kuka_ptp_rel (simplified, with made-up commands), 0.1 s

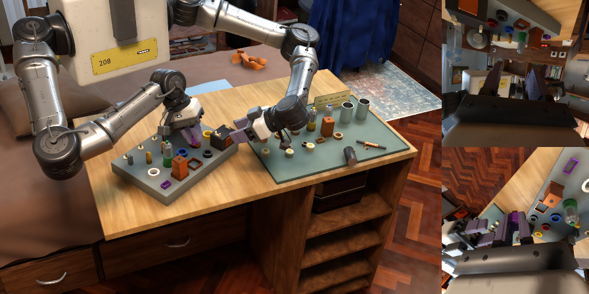R joints 70 16 -81 123 56 -91 147, 389 55 991, 28 27 -92, -66 -65 -39, 15. L joints 69 49 -81 97 132 -88 84, 422 182 977, -63 -55 -54, 65 -76 0, 50. Torso joints 347. Base. Camera 1344 -492 1829, -65 43 -62, 54 84 1

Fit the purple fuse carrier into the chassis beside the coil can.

R: PTP_REL {A1 -0.85, A2 0.65, A3 -0.16, A4 -0.01, A5 0.77, A6 -1.62, A7 2.41}
R: GRIP(0.0)
L: PTP_REL {A1 0.14, A2 2.02, A3 -0.07, A4 0.06, A5 -2.34, A6 -2.40, A7 -2.98}
L: GRIP(53.7)
